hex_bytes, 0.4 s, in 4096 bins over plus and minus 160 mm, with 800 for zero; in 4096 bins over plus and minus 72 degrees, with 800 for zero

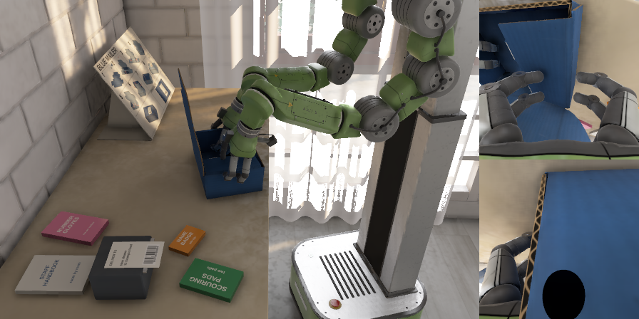R -91 740 1197, -51 85 -13, 23 -1 -97, 20, tips 18 -18 131, 18 18 130, -18 18 131, -18 -18 130. L -39 675 983, -33 92 21, 13 26 -96, 44, tips 18 31 130, 18 -29 130, -18 -31 131, -18 31 130. Base. Camera 754, -1 55 84, 100 2 0

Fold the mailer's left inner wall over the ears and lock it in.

800800800800800800D8A80080080080080080080080080080080080082880F8B37AC7708209A68008008008007E6806800800800800800800800800800
